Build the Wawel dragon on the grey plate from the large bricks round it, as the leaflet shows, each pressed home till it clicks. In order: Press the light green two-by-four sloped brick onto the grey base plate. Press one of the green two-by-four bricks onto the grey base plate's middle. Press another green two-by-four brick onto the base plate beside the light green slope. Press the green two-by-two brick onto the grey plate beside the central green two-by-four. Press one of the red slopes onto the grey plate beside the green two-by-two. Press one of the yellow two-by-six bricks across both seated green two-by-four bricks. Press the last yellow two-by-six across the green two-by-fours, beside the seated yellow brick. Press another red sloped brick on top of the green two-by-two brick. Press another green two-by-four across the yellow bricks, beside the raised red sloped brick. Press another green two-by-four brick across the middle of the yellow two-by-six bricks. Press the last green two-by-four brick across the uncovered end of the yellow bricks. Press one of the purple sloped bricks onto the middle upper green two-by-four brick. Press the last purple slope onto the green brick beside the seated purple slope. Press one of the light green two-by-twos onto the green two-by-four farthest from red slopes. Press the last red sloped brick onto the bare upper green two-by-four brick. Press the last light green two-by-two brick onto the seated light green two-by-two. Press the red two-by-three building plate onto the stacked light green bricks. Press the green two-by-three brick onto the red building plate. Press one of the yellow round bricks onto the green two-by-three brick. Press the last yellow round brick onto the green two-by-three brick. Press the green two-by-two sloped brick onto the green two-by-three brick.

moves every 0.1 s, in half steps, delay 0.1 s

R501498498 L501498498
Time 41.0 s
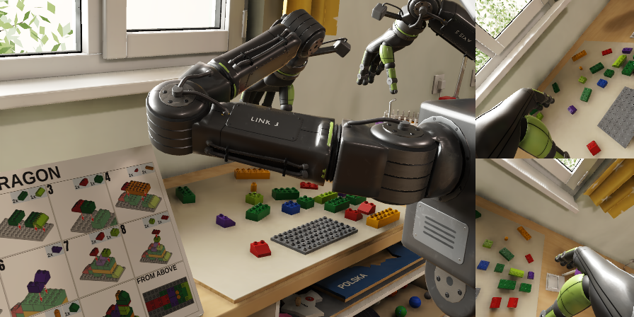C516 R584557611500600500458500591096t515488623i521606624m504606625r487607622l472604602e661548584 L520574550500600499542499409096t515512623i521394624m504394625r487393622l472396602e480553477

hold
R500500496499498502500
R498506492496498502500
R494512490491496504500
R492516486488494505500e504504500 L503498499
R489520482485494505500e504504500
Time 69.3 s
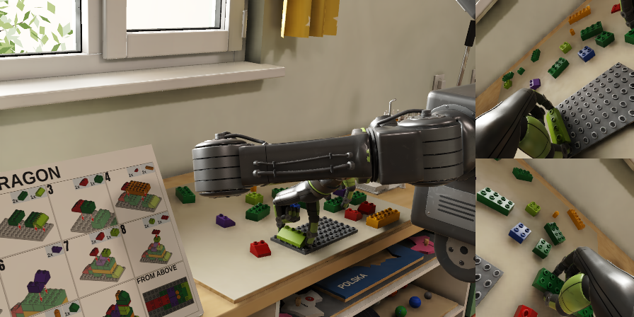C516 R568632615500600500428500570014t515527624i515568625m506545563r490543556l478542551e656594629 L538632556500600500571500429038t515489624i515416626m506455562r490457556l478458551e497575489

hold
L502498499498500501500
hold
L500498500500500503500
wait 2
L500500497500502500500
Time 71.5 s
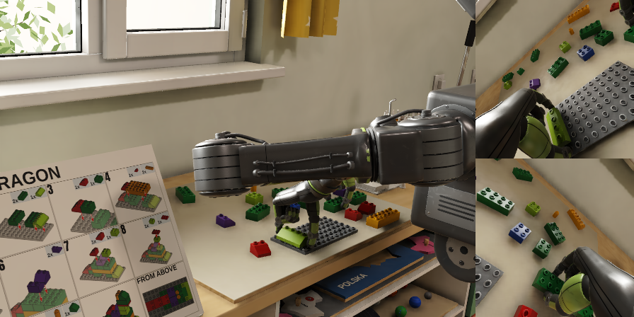C516 R568632615500600500428500570014t515527624i515568625m506545563r490543556l478542551e656594629 L538632556500600499570500429049t515497625i515408626m506456565r490458557l478459552e497575489

Lt499500500m500500506r500500504l500501503
L500496500t500498500m500500506r500500503
Lr500500502l500500502
Lr500500502
L500496497r500500502
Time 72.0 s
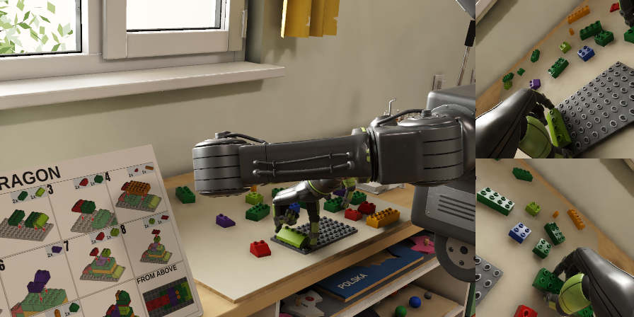C516 R568632615500600500428500570014t515527624i515568625m506545563r490543556l478542551e656594629 L538632556499600499570500429051t515498625i515408626m506456574r490459563l478460557e497575489

Lr500500502l500500502
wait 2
Lr500501501l501500501
L502494499
L502484499
L502474499499500498500
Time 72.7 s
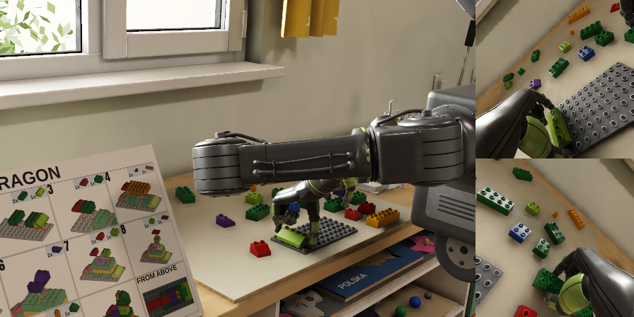C516 R568632615500600500428500570014t515527624i515568625m506545563r490543556l478542551e656594629 L538632556499600499570500429051t515498625i515408626m506456574r490460566l479461560e497575489

L502466499495500494500
L506462495492498491500e497472503
L520472486492486491500e499478520
L532486475495472491500
L539494472496466493500
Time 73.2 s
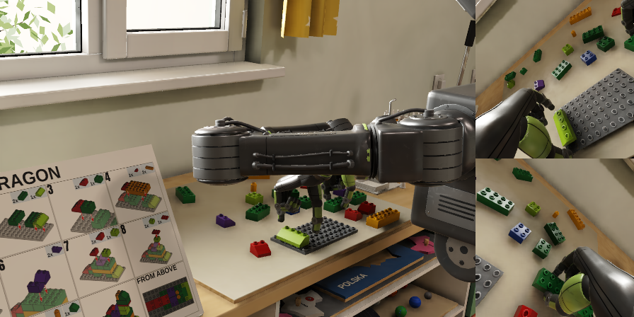C516 R568632615500600500428500570014t515527624i515568625m506545563r490543556l478542551e656594629 L539624555505600495573493432051t515498625i515408626m506456574r490460566l479461560e497570491

L538498473498468494500e511508546
L524508482497480497500e509498535
L509518492499492498500e500492513
L500526497
L500530500
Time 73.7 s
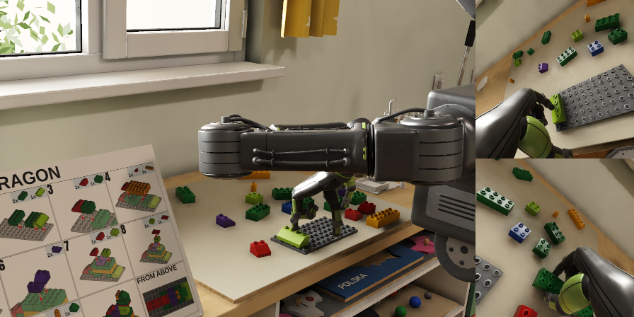C516 R569632615500600500428500570014t515527624i515568625m506545563r490543556l478542551e656595629 L547626550511599494585488449051t515498625i515408626m506456574r490460566l479461560e498571499

L500536497i501499500
L502542496i501498500
L502540496
L502536493i503497501
L502520493i504497501
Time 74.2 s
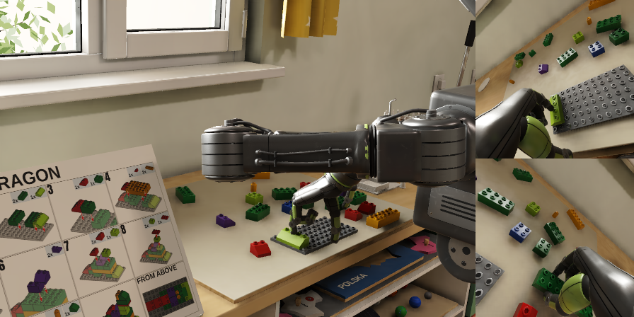C516 R569632614500600500428500570014t515527624i515568625m506545563r490543556l478542551e656594629 L546628550506600499586494450050t515498625i513410625m506456574r490460566l479461560e499573500

L502504493i504497501
L502502496i503497501
hold
Li502499500
hold
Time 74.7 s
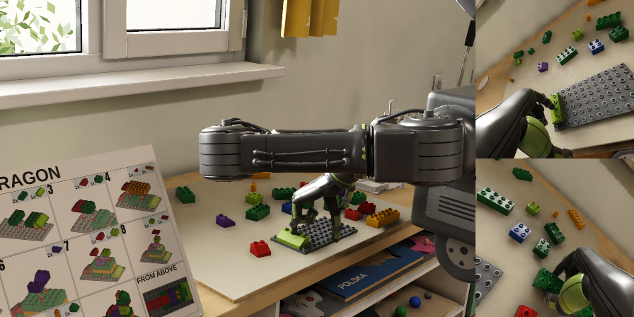C516 R568632615500600500428500570014t515527624i515568625m506545563r490543556l478542551e656595629 L547627549509600496586490450051t515498625i515407626m506456574r490460566l479461560e499572500

L502506499t500501500i502498500
L502496499i501499500e500486500
R500496500 L502486499e498474501
R502486499 L503476500e500464506
R499476493500496500500 L500470500499502498500i499501500e497466500
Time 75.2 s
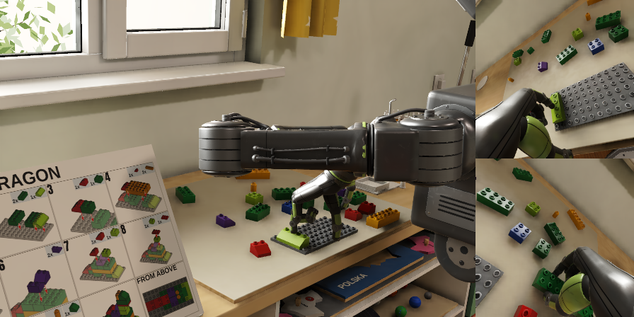C516 R568632615500600500428500570014t515527624i515568625m506545563r490543556l478542551e656594629 L547626549510599495586489450053t515499625i517406626m506456574r490460566l479461560e498569500

R493470480501480502500 L488466508500512500500e494468481
R487470466501464502500 L473468515503524500500i499501500e489468457
R481474450500448500500 L456474525506538500500e486478428
R476478439499436498500 L442480534506550500500e488496410
R474480433498430501500 L431480543508558503500e491500407
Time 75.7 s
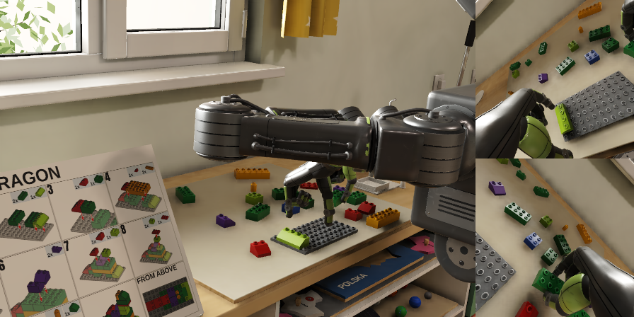C516 R566626608500600500414500550014t515527624i515568625m506545563r490543556l478542551e655591630 L542619553510599494576489436052t515499625i515407625m506456574r490460566l479461560e496561492

R475486431498428501500 L427486544510562505500e498496420
R475488431498426501500 L429488543508562506500
R475488431498426501500 L433490542508560506500
R475492431500428500500 L442496537508552506500
R475494431500428500500 L452498530507542505500
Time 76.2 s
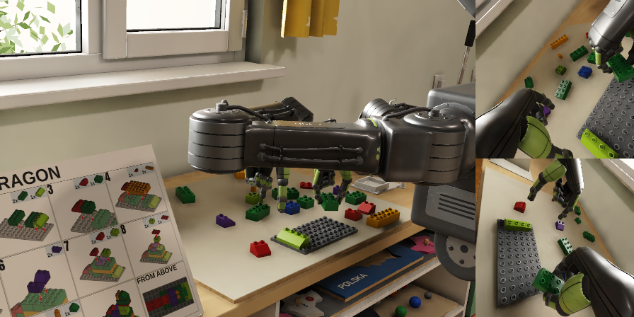C516 R559622590500600500401500486014t515527624i515568625m506545563r490543556l478542551e648588631 L523616565503600497531496405052t515499625i515407625m506456574r490460566l479461560e496560474

R478498437498434501500 L469504519505528503500
R481500448498444501500 L481508511503518503500
R487504461500456500500 L491506505
R492510472500468500500t500517495 L500500503501502502500
R497516484498482501500
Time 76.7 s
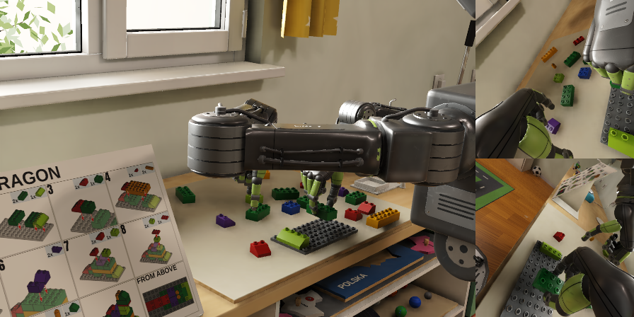C516 R553622575500600500424500435014t515527624i515568625m506545563r490543556l478542551e634588629 L514617570500600500508500400052t515499625i515407625m506456574r490460566l479461560e496561473

R500516494
R503512500
R501508502
hold
R503500500
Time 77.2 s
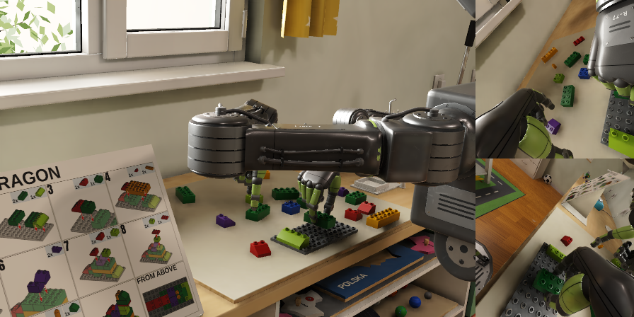C516 R552626573500600500429500430014t514527624i515568625m506545563r490543556l478542551e633590628 L514617570500600501508501400052t515499625i515407625m506456574r490460566l479461560e496561473

Rt503517495
hold
hold
hold
L504498499
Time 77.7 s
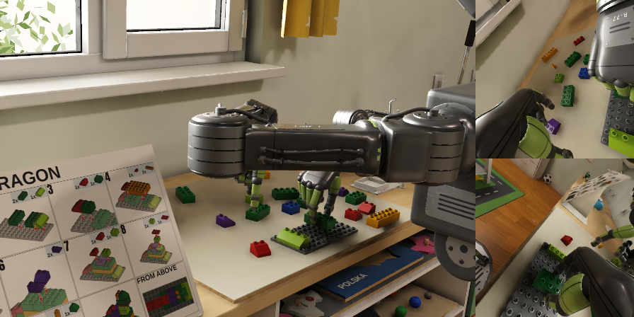C516 R552626573500600500429500430014t515527624i515568625m506545563r490543556l478542551e633590628 L514617570500600501508501400052t515499625i515407625m506456574r490460566l479461560e496561473

hold
hold
hold
R504502499503500500500
R506506500
R506508500 L503498500
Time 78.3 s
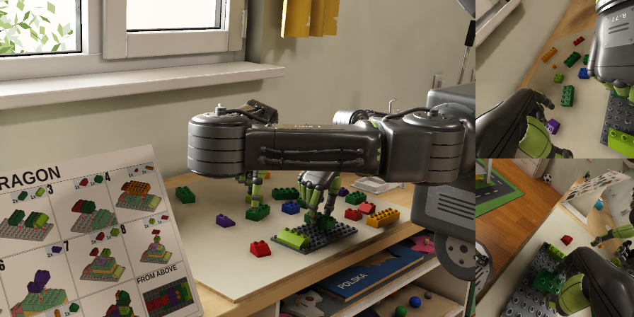C516 R552627573500600501429500430014t515527624i515568625m506545563r490543556l478542551e633590628 L515617570500600501508501400052t515499625i515407625m506456574r490460566l479461560e496561473

R504512499
R503510500
R501506502
R503504500
R502504499
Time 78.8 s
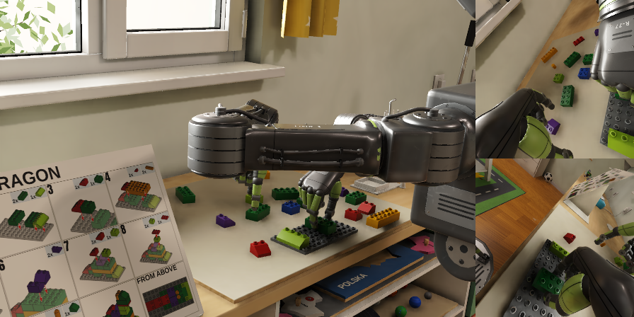C516 R553630573500600501429500430014t515527624i515568625m506545563r490543556l478542551e634591627 L515617570500600501508501400052t515499625i515407625m506456574r490460566l479461560e496561473

R502504499
R502506499
hold
R503504500
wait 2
R503502500t501509498i501492498
